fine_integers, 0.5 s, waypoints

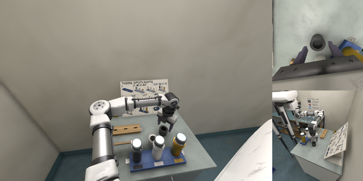R 506 -406 965, 0 0 -100, -96 -27 0, 71. Base. Camera 248 -44 1487, 75 -42 -51, -49 -87 0
50557,-40630,96531,25049,-18936,35,7068,0,0,0

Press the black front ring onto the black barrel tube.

50655,-40456,92731,25041,-18910,102,7068,-47,-19,-1
